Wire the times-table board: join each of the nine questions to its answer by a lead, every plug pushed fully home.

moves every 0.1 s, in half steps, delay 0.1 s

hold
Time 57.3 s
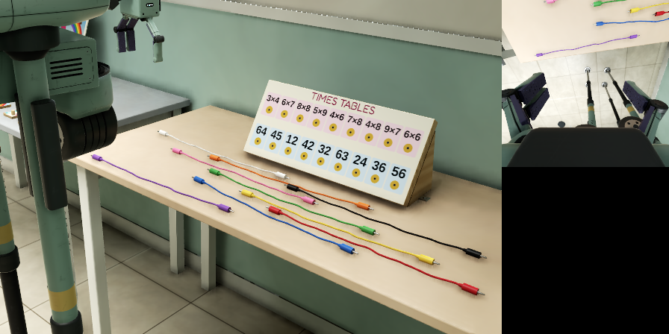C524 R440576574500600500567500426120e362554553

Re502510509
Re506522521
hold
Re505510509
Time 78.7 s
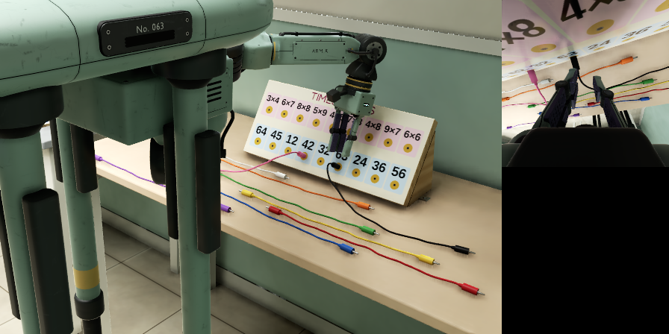C524 R561630576483598490549500413026e486571556

R518496458507556482500
R517502459504554482500
R515506458501556482500e467510503
R515510458500556480500e468516504
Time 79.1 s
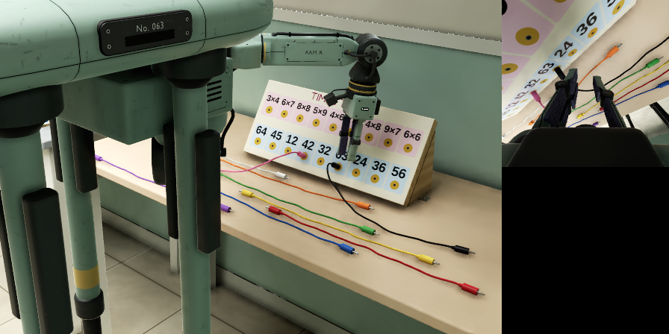C524 R565629569492600499515500401026e480570556

R514514459497554480500e469526506
R514520462495554481500e472534506
R513526465494554482500e475544507
R512530473492550483500e479546506
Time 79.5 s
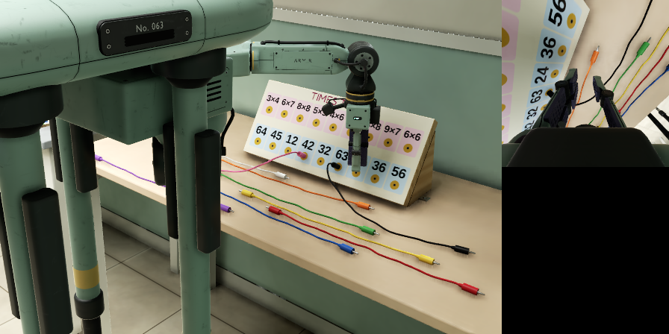C524 R568633559507600498469500405026e474575558

R509530478492546486500e485540504
R505524486494534489500e487534503
R503516490495522494500
R502508496498510497500
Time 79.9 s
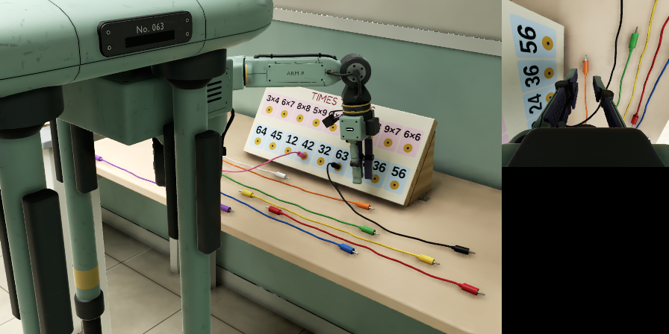C524 R570638555515598490442500418026e470584558

R502504499499504498500
R500500500
hold
R500502500
R500522500500498500500
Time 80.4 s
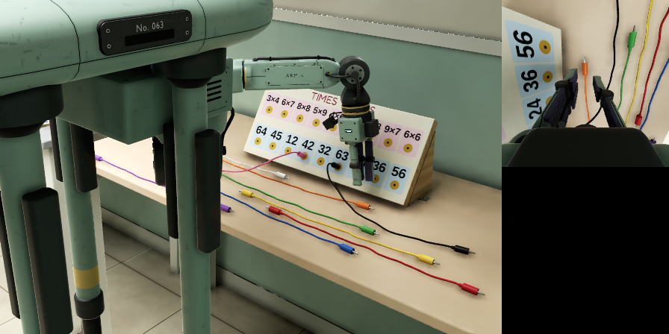C524 R570639554516598488440500420026e470586559

R500542500500496500500
R498556501
R500560503500496500500e498524501
R501550502
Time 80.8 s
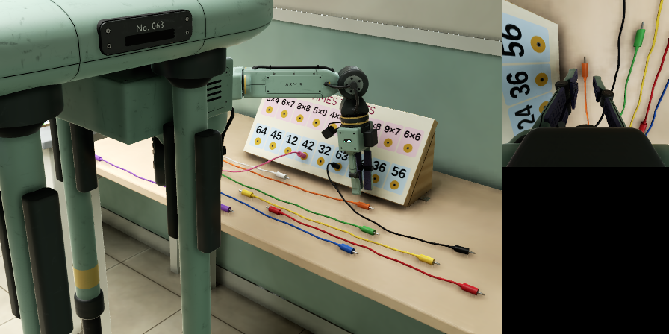C524 R570646554516598488441500419026e470590559

R500534500
R500518500
hold
hold
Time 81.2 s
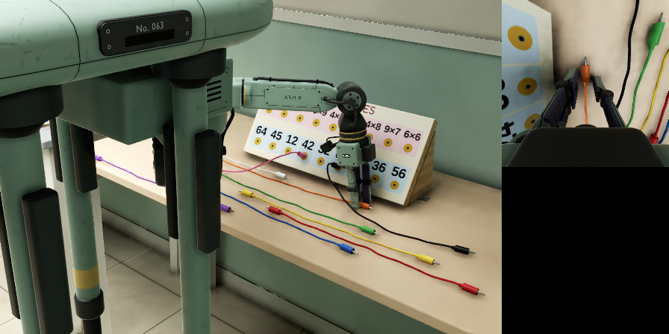C524 R570654555516598489442500419026e470593559

R500504500500500500474
hold
R499504498498500501500
hold
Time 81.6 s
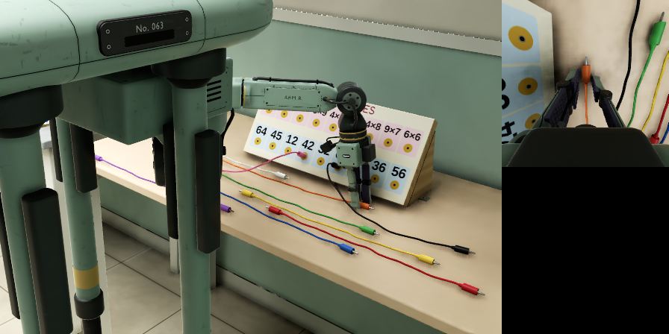C524 R570654555516598489442501419020e470593559

R499504498
hold
R497490500500498503500
R494466502500494503500
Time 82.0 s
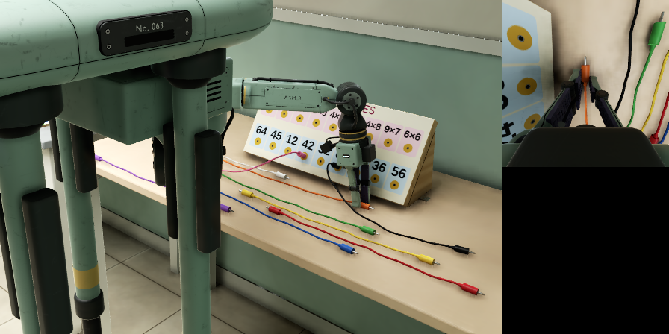C524 R570654555516598489442500419013e470593559

R492442506504482505500
R490434510506464511500e509438498
R486436511508452517500e515430496
R483440513506450518500e514440495
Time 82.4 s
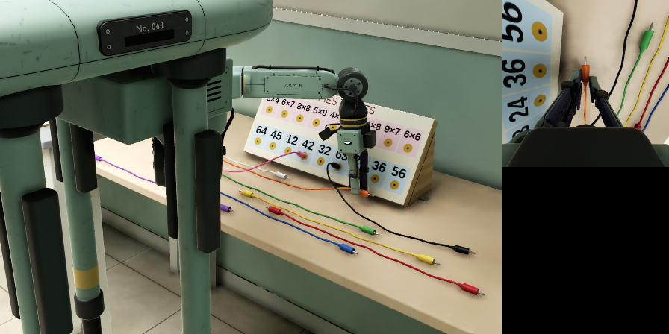C524 R568644556513599493454500411013e470586559

R472448519503450518500e508452494
R461458528503450518500e500456493
R453474534502450519500e492466493
R448484537499450518500e490470493
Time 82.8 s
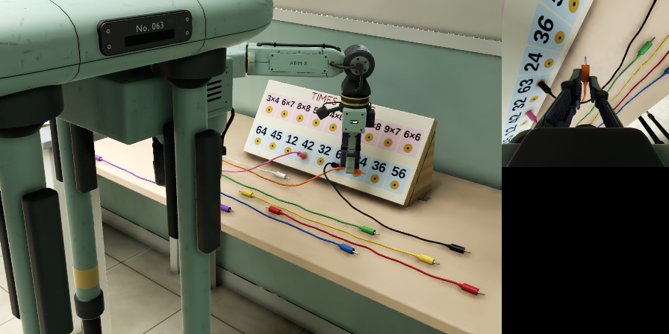C524 R562633560501600500490500400013e471574557

R445490537497450520500
R445494537496450518500
R446498539496450518500
R448500540493450518500
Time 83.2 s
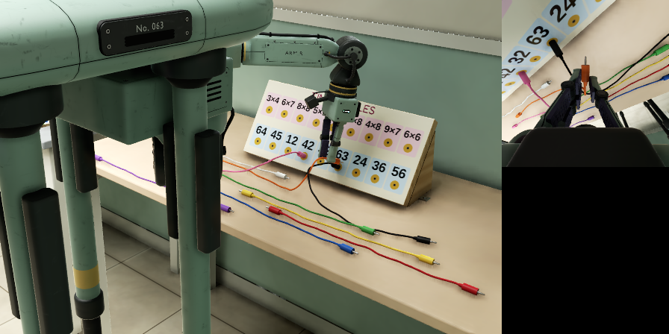C524 R552630567490599497523499403013e469570556

R455504543491450517500e499498498
R461510545489450516500
R481516545491454515500
R506522541491460512500
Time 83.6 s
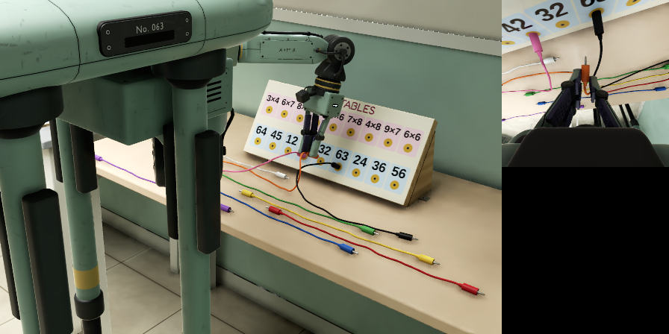C524 R541631577480597483561499421013e468570556

R522524536493472508500
R526524530498486504500
R519518521
hold
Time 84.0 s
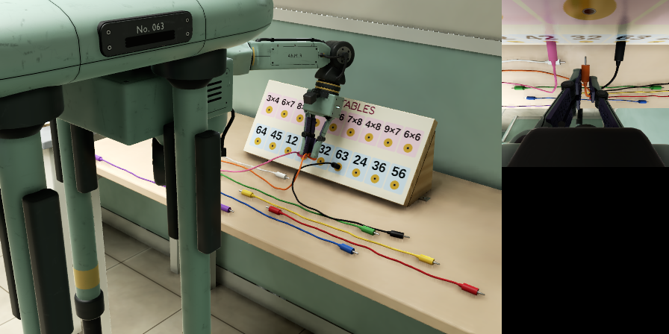C524 R544636585479594474577500436013e478575558

R504502502
hold
R500500500
R501502502
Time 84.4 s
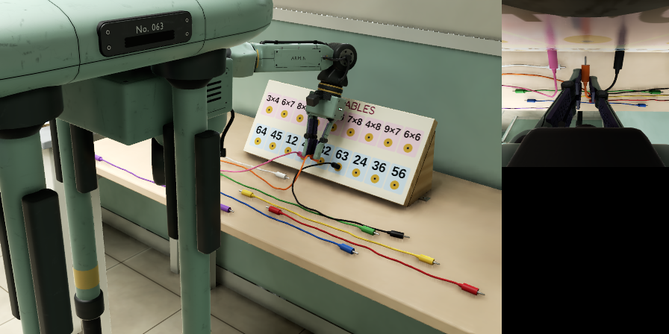C524 R545637586479594475577500436013e479576558

R505504506499498498500
R509506508e513500500
R511508511
R509506508
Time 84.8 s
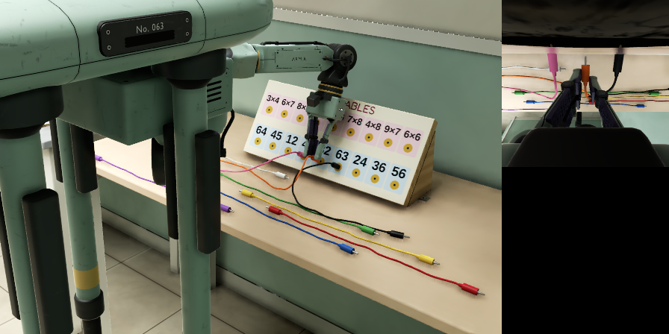C524 R546638587479594474578499437013e481577558

R504506505
hold
hold
R507508510
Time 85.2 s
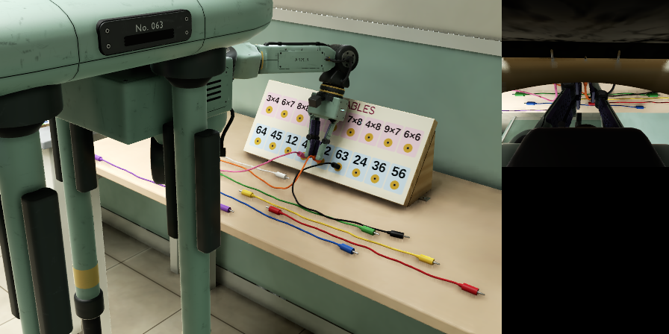C524 R547638588479594474578499437013e482577558

R512512516
R512514516
R514514515
hold
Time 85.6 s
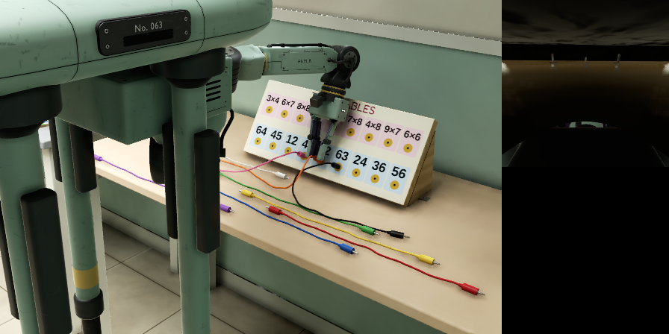C524 R548639590478594473577499437013e486578558

R508508507503500498500
R502502503
R499500498
hold
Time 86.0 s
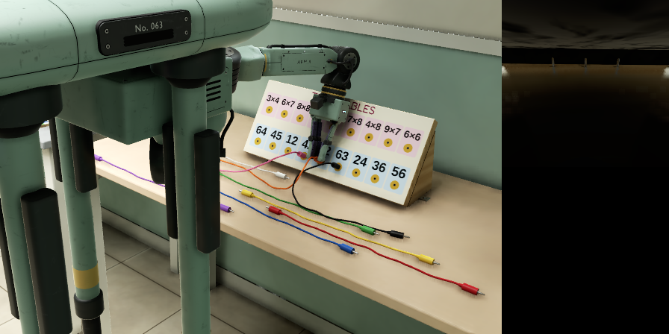C524 R549640590480594474578499437013e485578558

R499498498
hold
hold
R499498498500500500513
hold
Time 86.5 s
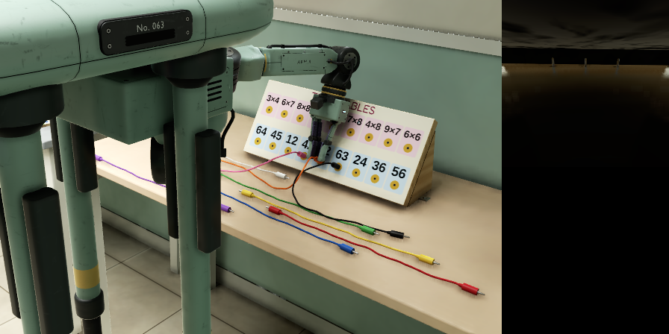C524 R549640590480594474578500437013e485578558

hold
R500502500
hold
hold
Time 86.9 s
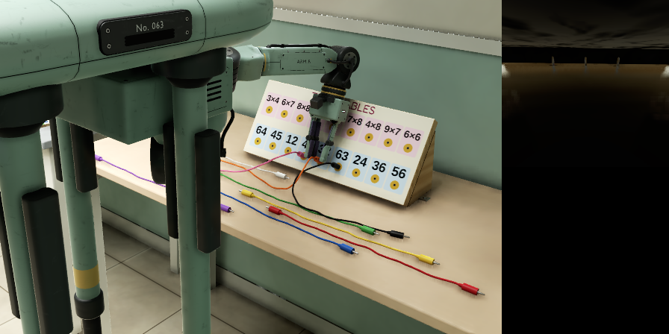C524 R548640590480594474578500437026e484578558

R500488500500504500500
R500466503502510499500
R493454508506524495500e488464494
R483458508510542490500
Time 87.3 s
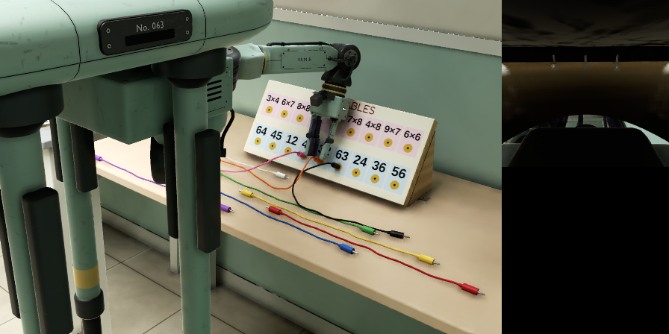C524 R548637590479595475575500434026e484577557

R475468510512554486500
R467480510509556483500
R462488509508556481500e426488496
R459494509507558482500e423490491
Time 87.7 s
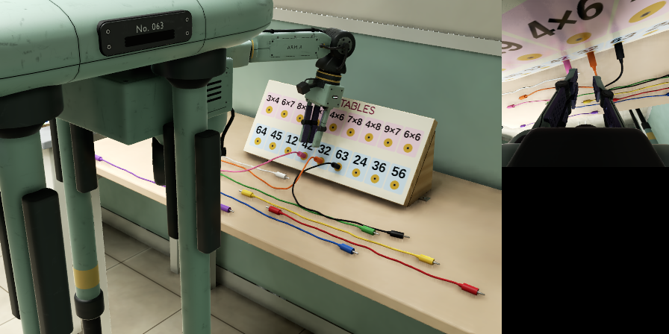C524 R543630592482598490547500412026e474571557

R459498509505558484500
R459504509503556480500
R460508508500556480500
R459514506498558481500
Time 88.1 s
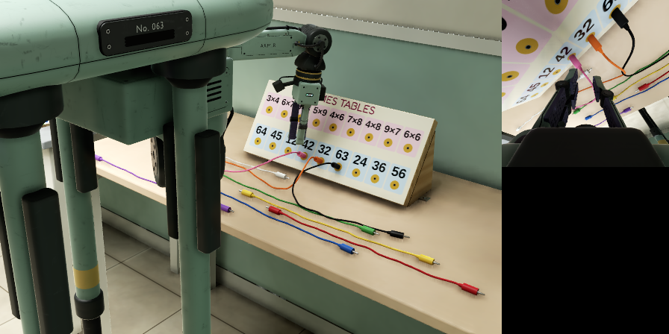C524 R535629594494600500507500400026e457571555

R464520505497558482500e439534486
R465526504494558482500e447538487
R471528505494554482500e460540490
R480528503493548485500e476542495
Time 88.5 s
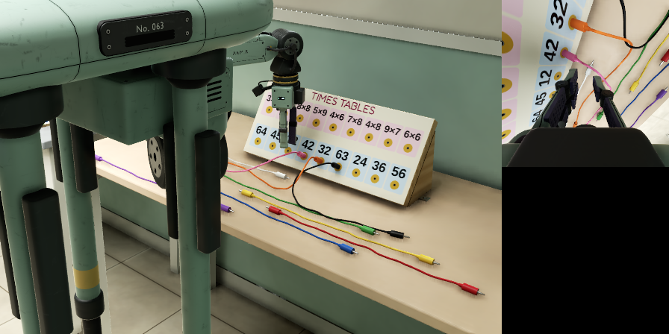C524 R527633595507600497464500407026e444579552

R486526501493542488500e485534497
R490520500494530492500
R493512500496516495500
R497506500499508498500
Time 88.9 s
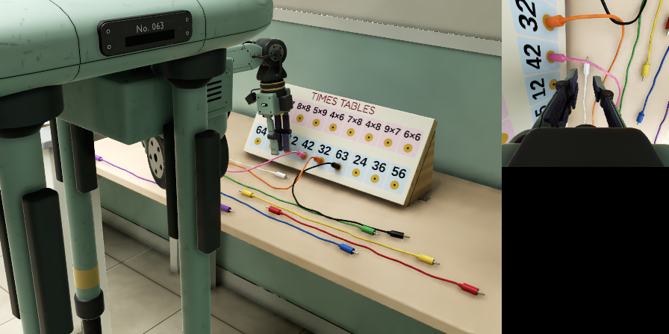C524 R523638596514598489438500421026e440586551

hold
hold
hold
R500520500
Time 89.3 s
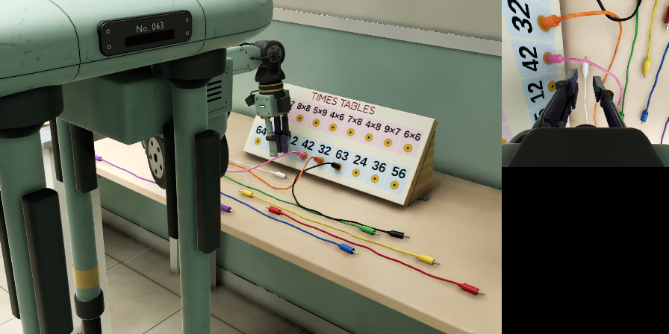C524 R523639596515598488435500424026e440587551

R500542500
R499560498
R500562500500502500500e500530500
R500550500e500518500
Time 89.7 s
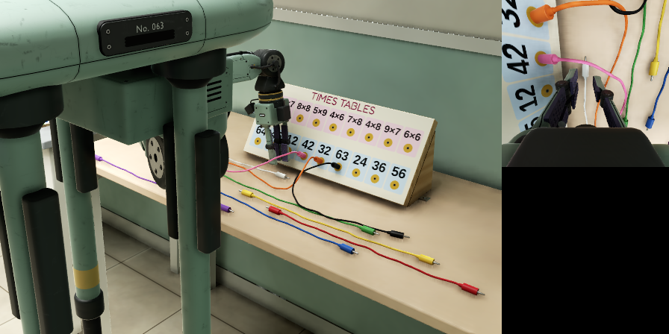C524 R523645596515598488435500424026e440591551

R500534500500500500500
R499518498
hold
hold
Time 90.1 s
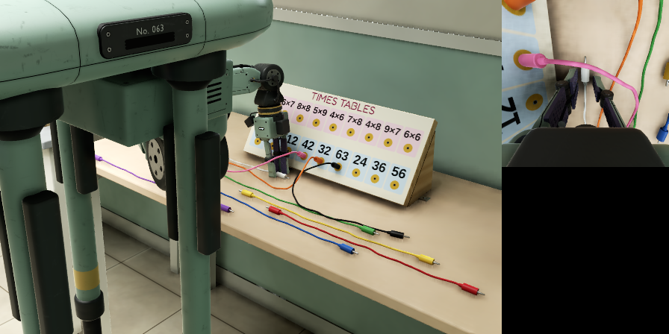C524 R523654595515598488435500424026e440594551

R500506500500500500474
hold
hold
hold
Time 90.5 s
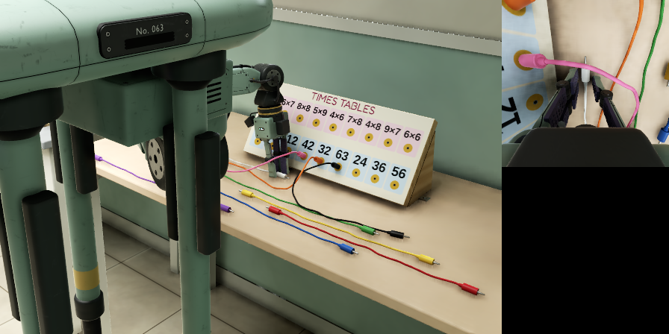C524 R523654596515598489435501424022e439594551

hold
hold
R499500498
R497478500498494501500
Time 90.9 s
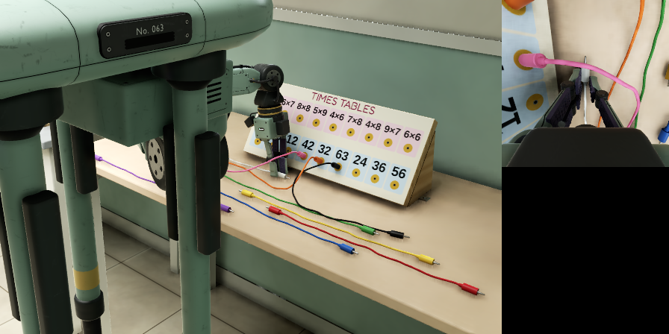C524 R523654596515598488435501424013e439594551

R494454502501486504500
R491442505505470509500
R490444507508456514500e498446497
R487446510508448517500e503440498
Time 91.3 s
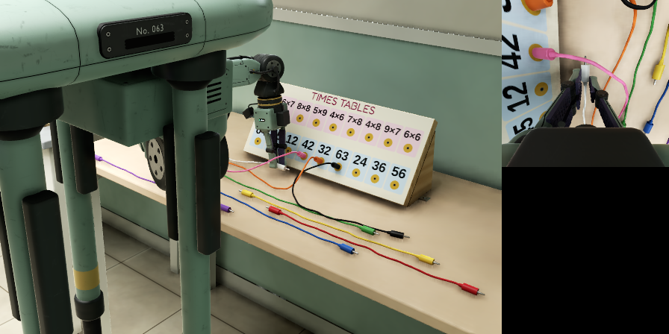C524 R522646596513599491444500417013e439590551

R483448511505446516500e510446500
R477454515505448516500e513454500
R470460520503448518500e516458501
R463470524502446519500e514464499
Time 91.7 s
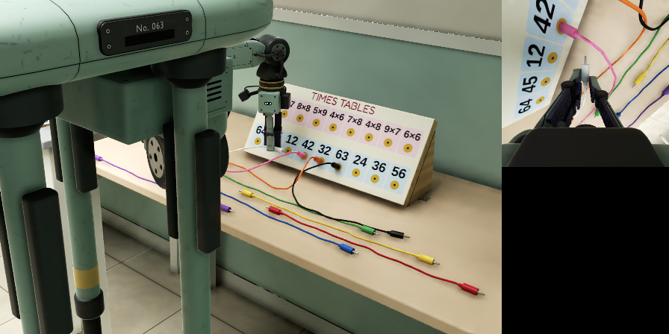C524 R518636599503600499480500402013e440578550

R457482526499448518500e516472501
R452490527497446520500e516478501
R454494528496448518500e521486504
R453498531496448518500e527492509
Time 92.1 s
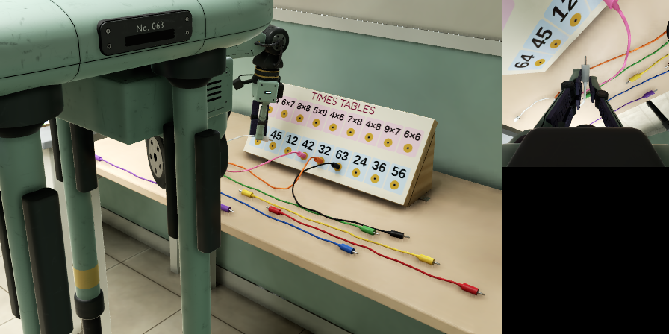C524 R509631604490599497519499402013e443572551

R457502533493448518500e530500510
R468508534492448516500e546506517
R481514537489448516500
R501518537490454513500
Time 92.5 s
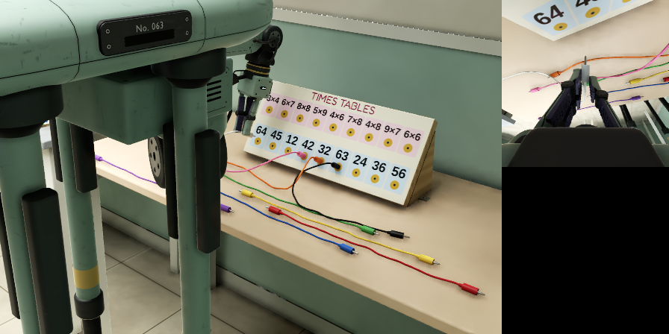C524 R501631610481597488551499414013e451572553

R517522532493460510500
R525524529498476507500
R525522526500492503500
R515512516
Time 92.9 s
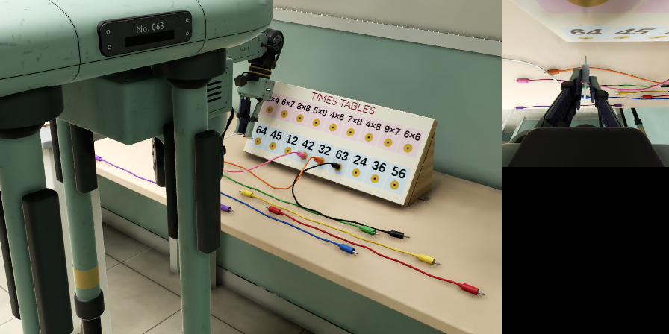C524 R502635618479594474577499436013e467578557

R505506506
hold
hold
R505502504
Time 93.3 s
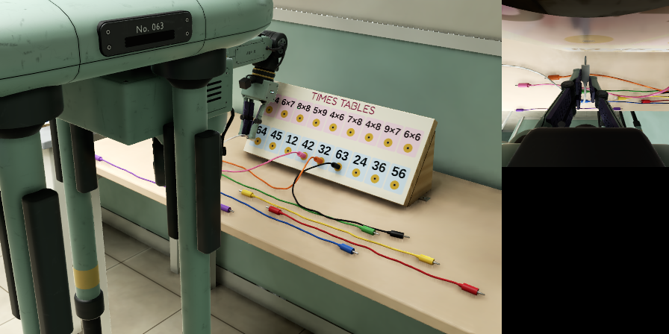C524 R504637620479594474577500436013e471580558

R508506507500498500500
R510508510
R510508510
R508506507
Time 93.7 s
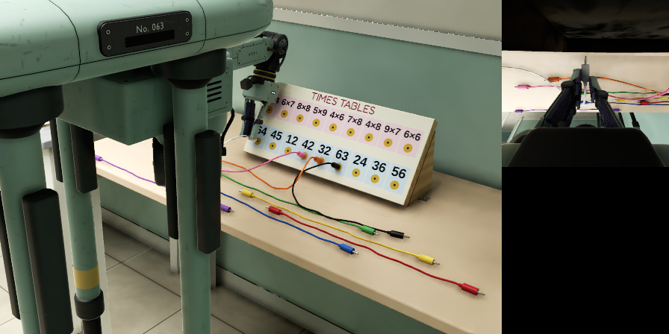C524 R505638621479594474578500437013e474581558

R502504503
hold
hold
R507508510
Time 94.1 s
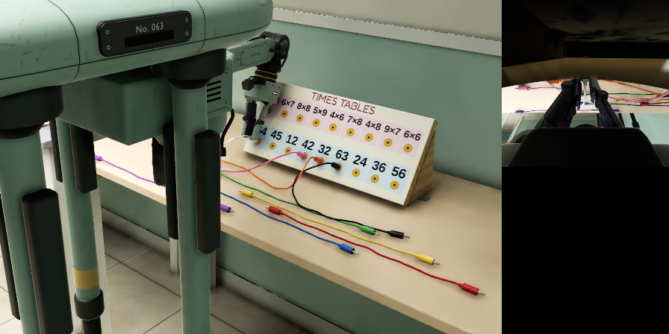C524 R506638622479594474577500437013e476581558

R512512516
R515514516
R514514515
hold
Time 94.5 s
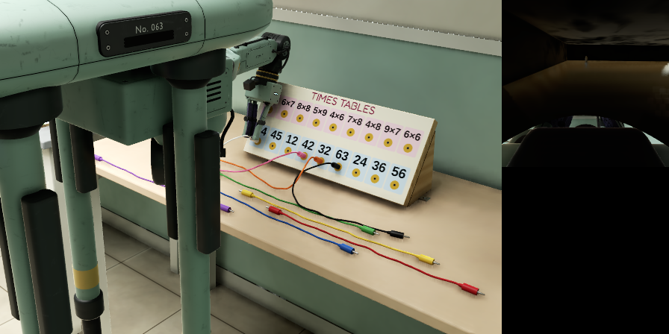C524 R507639623478594473578500437013e482583558

hold
R501504502
R499500498
hold
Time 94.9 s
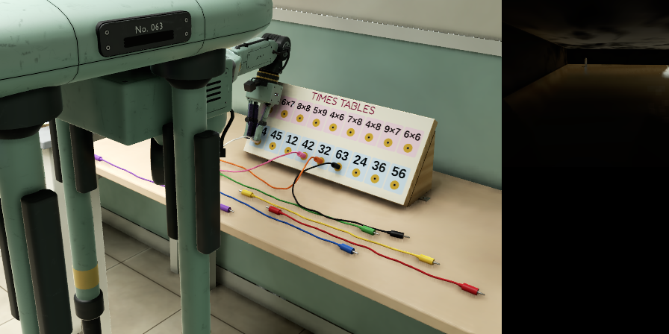C524 R508640624480594474578499437013e481583558

R499498498
hold
hold
R499498498500500500513
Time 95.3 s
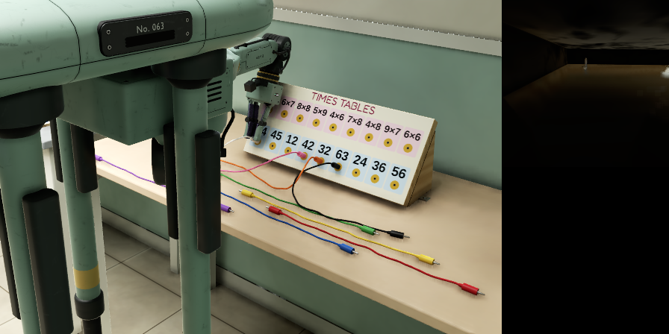C524 R508640624479594474577500437013e480583559

hold
hold
hold
hold
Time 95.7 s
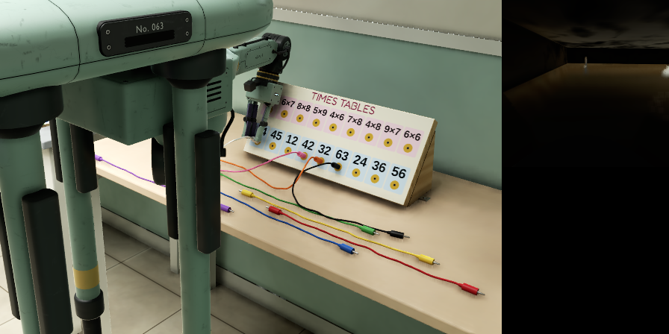C524 R507640624479594475577500437026e480583558

hold
R500486497500502500500
R501460494502508499500
R496448485504518495500e450458493
